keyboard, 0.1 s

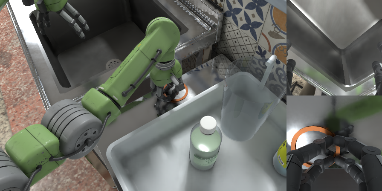R -9 676 476, 0 100 0, -87 0 -49, 0, tips 18 -7 146, 18 5 146, -18 7 147, -18 -7 147. L -334 521 659, 0 100 0, 96 0 -27, 126, tips 18 74 147, 18 -74 147, -18 -74 147, -18 74 147. Camera 692, -11 81 57, 99 13 0

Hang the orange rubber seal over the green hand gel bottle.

R> thumb 0 1 0 index 0 -1 0 middle 0 -1 0 ring 0 1 0
